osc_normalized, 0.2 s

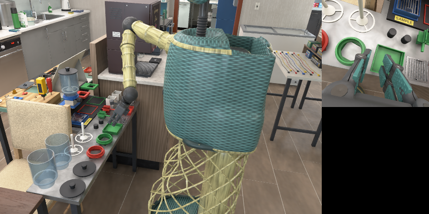R 518 -215 106, 50 -6 -87, -13 -99 0, 30. Base. Camera 126 1157 952, 6 -88 -46, -99 -10 4

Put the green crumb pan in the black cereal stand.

[0.010, -0.006, -0.052, 0.002, -0.001, -0.014, 0.53, 0.000, 0.000, 0.000]
